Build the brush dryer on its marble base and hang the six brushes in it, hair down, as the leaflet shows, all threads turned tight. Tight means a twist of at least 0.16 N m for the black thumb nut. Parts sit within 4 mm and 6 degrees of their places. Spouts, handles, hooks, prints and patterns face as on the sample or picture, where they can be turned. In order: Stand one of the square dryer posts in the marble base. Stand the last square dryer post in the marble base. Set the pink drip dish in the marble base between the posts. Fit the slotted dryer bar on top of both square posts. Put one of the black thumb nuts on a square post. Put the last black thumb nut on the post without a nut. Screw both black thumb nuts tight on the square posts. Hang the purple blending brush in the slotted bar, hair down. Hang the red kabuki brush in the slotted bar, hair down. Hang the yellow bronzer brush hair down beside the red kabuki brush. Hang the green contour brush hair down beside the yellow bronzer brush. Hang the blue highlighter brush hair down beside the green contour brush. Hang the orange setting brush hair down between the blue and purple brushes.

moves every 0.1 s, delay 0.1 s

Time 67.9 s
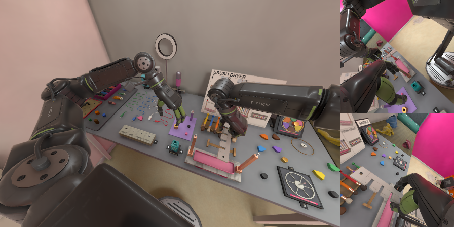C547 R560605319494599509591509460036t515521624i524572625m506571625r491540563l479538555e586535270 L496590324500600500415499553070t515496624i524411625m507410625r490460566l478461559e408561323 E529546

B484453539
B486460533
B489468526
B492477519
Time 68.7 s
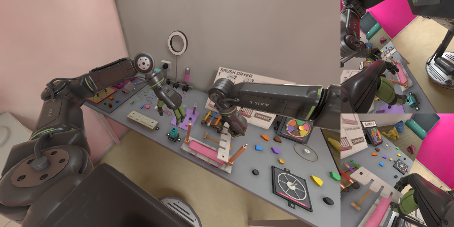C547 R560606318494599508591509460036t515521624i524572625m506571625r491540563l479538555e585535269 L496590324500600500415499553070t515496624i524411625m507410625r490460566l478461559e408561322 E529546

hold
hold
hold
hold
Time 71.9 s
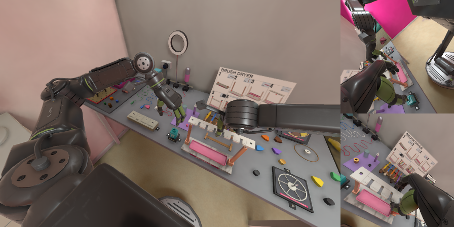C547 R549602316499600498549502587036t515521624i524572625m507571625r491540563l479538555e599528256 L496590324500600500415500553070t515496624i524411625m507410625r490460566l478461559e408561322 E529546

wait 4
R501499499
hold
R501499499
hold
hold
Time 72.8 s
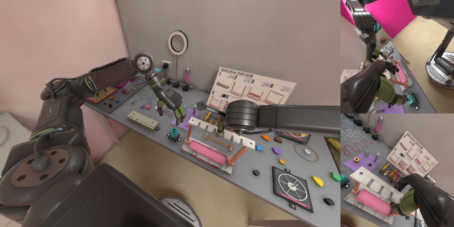C547 R550602316499600498549502587036t515521624i524572625m507571625r491540563l479538555e600528256 L496590324500600500415500553070t515496624i524411625m507410625r490460566l478461559e408561322 E529546

hold
R500500499
R500502499501500500500
R499503500
R499504500
R499504499
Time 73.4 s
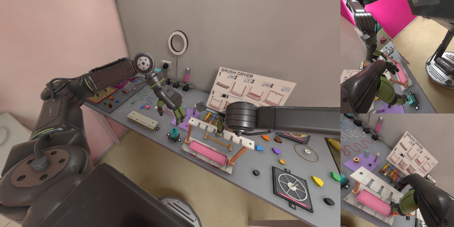C547 R549603317499600499549501587036t515521624i524572625m507571625r491540563l479538555e599529257 L496590324500600500415500553070t515496624i524411625m507410625r490460566l478461559e408561322 E529546

R500504499
R500504499501500500500
R500503498
R500501498
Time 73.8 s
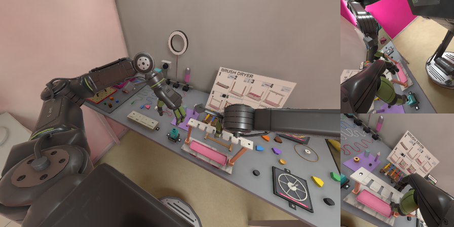C547 R549605317500600499549501587036t515521624i524572625m507571625r491540563l479538555e599530258 L496590324500600500415500553070t515496624i524411625m507410625r490460566l478461559e408561322 E529546

hold
hold
hold
R500501498
R500503498
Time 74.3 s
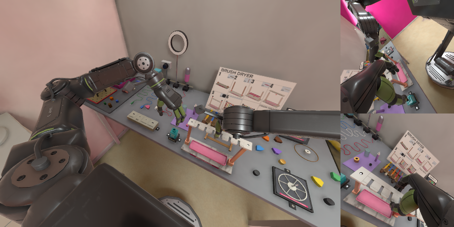C547 R549606317500600499549501587036t515521624i524572625m507571625r491540563l479538555e599530258 L496590324500600500415500553070t515496624i524411625m507410625r490460566l478461559e408561322 E529546

R500504499
R500504499
R501504498
R501503498
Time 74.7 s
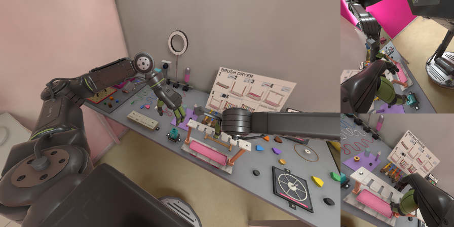C547 R549608317500600499549501587036t515521624i524572625m507571625r491540563l479538555e599532258 L496590324500600500415500553070t515496624i524411625m507410625r490460566l478461559e408561322 E529546

hold
R500500499
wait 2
R500500498500501500500t500509499i500496500m500495499
Rt500503500i500499500m500498500
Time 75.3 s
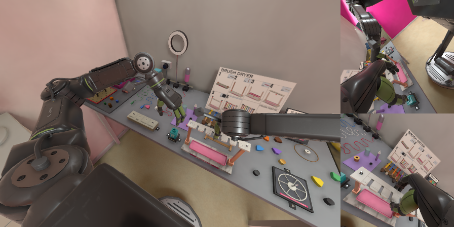C547 R549608317500600499549501587036t515521624i524572625m507571625r491540563l479538555e599532259 L496590324500600500415500553070t515496624i524411625m507410625r490460566l478461559e408561322 E529546

Rt500499500i500501500m500501500
Rt500497500i500504500m500503500
R501500499500499501500t500495500i500505500m500505500
Rt500492500i500508500m500509500r500500501l500500501
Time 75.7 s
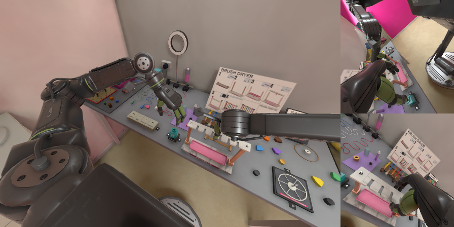C547 R549609317499600499549501587042t515518624i524575626m507575625r491540563l479538555e599532259 L496590324500600500415500553070t515496624i524411625m507410625r490460566l478461559e408561322 E529546

R500498498500500500500t500494500m500507500r500500502l500501503
R500498498t500497500
Rr499500502l500501503 E498500
E482504
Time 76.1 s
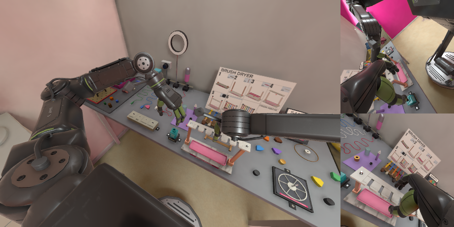C547 R549609317499600499549501587054t514512624i524581626m507582626r491540565l479539558e599532259 L496590324500600500415500553070t515496624i524411625m507410625r490460566l478461559e408561322 E529546

E453511
E418518
E390525
E376528
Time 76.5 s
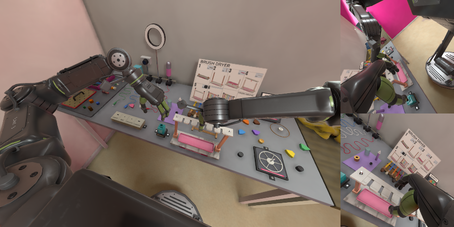C550 R522607328499600499523501597054t514512624i524581626m507582626r490540566l479539559e586531287 L469589320500600500404500527070t515496624i524411625m507410625r490460566l478461559e384560294 E513550

E380527
E401522
E435514
hold
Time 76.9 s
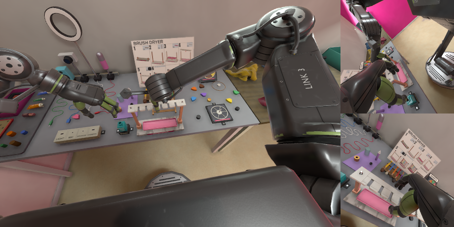C556 R474605330500600499478501597054t514512624i524581626m507582626r490540566l479539559e550528321 L431586300500600500402500482070t515496624i524411625m507410625r490460566l478461559e366557239 E487556

hold
hold
hold
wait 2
R502491499e501492498
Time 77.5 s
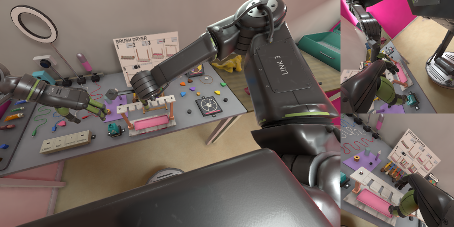C557 R470605329500600499473501596054t514512624i524581626m507582626r490540566l479539559e546528323 L427586297500600500403500477070t515496624i524411625m507410625r490460566l478461559e366557233 E484556

R503481500
R510474503499499501500
R519473507497497501500 L502499499
R531479514496496502500
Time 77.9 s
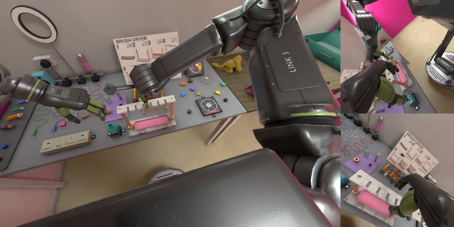C557 R472597330499600498472502596054t514512624i524581626m507582626r490540566l479539559e554523322 L427586297500600500403500477070t515496624i524411625m507410625r490460566l478461559e366557233 E484556

R541488519494495502500
R546496522494494502500
R547502523495493503500
R547509522497493503500
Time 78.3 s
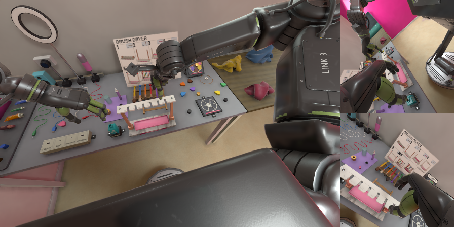C557 R486593337497600490465508593054t514512624i524581626m507582626r490540566l479539559e572525319 L427586297500600500403500477070t515496624i524411625m507410625r490460566l478461559e366557233 E484556

R545515520499494503500
R541525517500495503500e537520483
R536533515501496503500
R531539512502498502500
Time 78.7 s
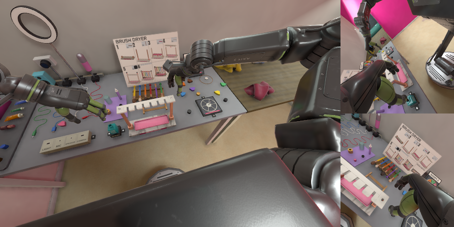C557 R505600346493599487456509590054t514512624i524581626m507582626r490540566l479539559e592533311 L427586297500600500403500477070t515496624i524411625m507410625r490460566l478461559e365557233 E484556

R529542509502498501500
R527544506502498501500
R526543504502497501500
R525543502503497500500
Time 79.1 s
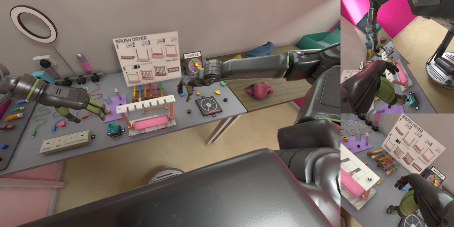C557 R518617351491599489453505588054t514512624i524581626m507582626r490540566l479539559e601543307 L427586297500600500403500477070t515496624i524411625m507410625r490460566l478461559e365557233 E484556

R524541502504497500500e508516494
R519539501503497500500e503515496
R514534500502497500500e501514499
R508526500e497513502
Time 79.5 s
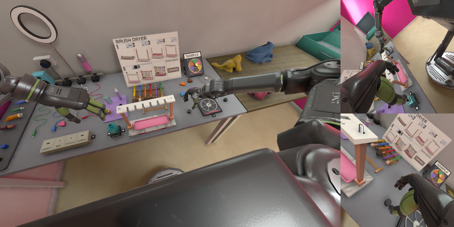C557 R528638352492599493448502586054t514512624i524581626m507582626r490540566l479539559e604553304 L427586297499600500403499477070t515496624i524411625m507410625r490460566l478461559e365557233 E484556

R503517499501500500500e498511501
R500507499e499504501
hold
hold
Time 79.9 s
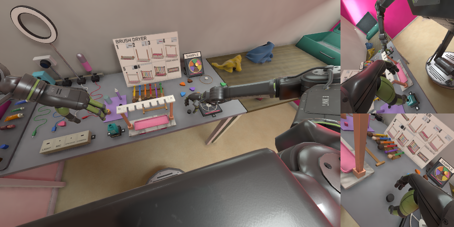C557 R530645352491599494448501585054t514512624i524581626m507582626r490540566l479539559e603555304 L427586297499600500403499477070t515496624i524411625m507410625r490460566l478461559e365557233 E484556

hold
hold
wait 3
R499499499
hold
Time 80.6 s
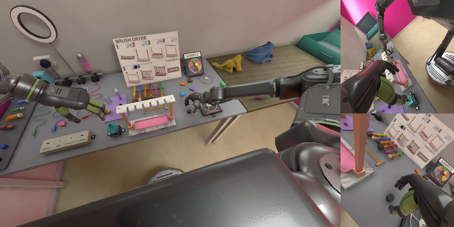C557 R530644352492599494448501585054t514512624i524581626m507582626r490540566l479539559e603555304 L427586297499600500403499477070t515496624i524411625m507410625r490460566l478461559e365557233 E484556

hold
hold
R500501499t501505500i500495500m500495500
R499504498
R499506498t500505500i500495500m500495500
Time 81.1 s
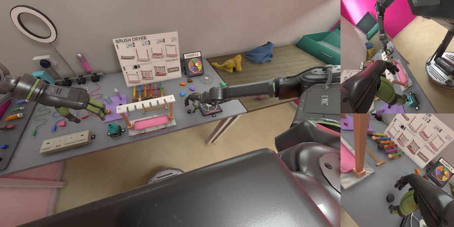C557 R529645352492599494448501585050t515514624i524579626m507579626r490540566l479539559e603555305 L427586297499600500403499477070t515496624i524411625m507410625r490460566l478461559e365557233 E484556

R499508498t500502500i500499500m500499500
R498510498t500507499i500497499m500497499r500501499l500500499
R498511498t500502500i500498500m500498500r500501500l500500501
R499510499t500506499i500495499m500495499r500500499l500500499
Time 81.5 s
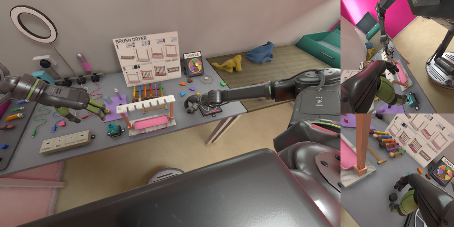C557 R529649352492599494448501585040t515520624i524575625m507575625r490540565l479539559e602558305 L427586297499600500403499477070t515496624i524411625m507410625r490460566l478461559e365557233 E484556

R500508499t500498500i500501500m500500501r500500501l500500501
Rm500501500
hold
hold
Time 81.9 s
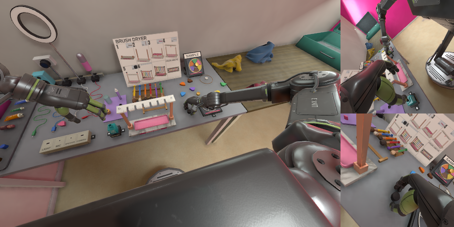C557 R529652352492599494448501585041t515519624i524575625m507575625r490540566l478539560e601560306 L427586297499600500403499477070t515496624i524411625m507410625r490460566l478461559e365557233 E484556

hold
Rt500506500i500495500m500494500
Rt500512500i500489500m500488500
Ri500489500
Rt500504500i500499500m500498500r500500499
Rt501517495i499493498m499493497r500500497l501500498
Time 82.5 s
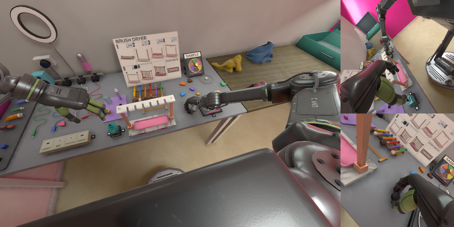C557 R529652352492599494448501585021t515529624i524565625m507565625r490540566l478539560e601560306 L427586297499600500403499477070t515496624i524411625m507410625r490460566l478461559e365557233 E484556

Rt503531487i498486495m499485493
Rt504537481i497481493m499479490r500500497l501500497
Rt503531485i498485494m499480490r500500497
Rt502524490i498487496m499482492r500500497l501501497
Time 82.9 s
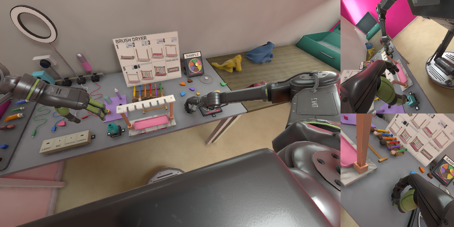C557 R529652352492599494448501585015t516534623i523563624m507565625r490540563l479539557e601560306 L427586297499600500403499477070t515496624i524411625m507410625r490460566l478461559e365557233 E484556

Rt501519493i498489497m499484494r500500497
Rt501518494i498491498m499486495r500500497l500500498
Rt500516495i499493498m499488495r500501497l500500498
R500498499t500512496i499495498m500491496l500500498
